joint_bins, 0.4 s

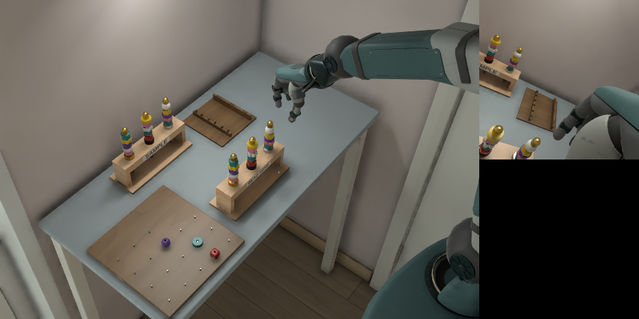R joints 3 2 122 19 9, 542 -4 234, 2 9 -100, 99 -17 1, 20, tips 14 22 125, 15 72 126, 6 44 74. Torso joints 581. Base. Camera -91 673 1090, 51 -44 -74, -64 -76 2

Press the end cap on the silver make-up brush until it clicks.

128 116 133 135 128 55 128 128 128 128 128 128 128 128 128 128 128 128 128
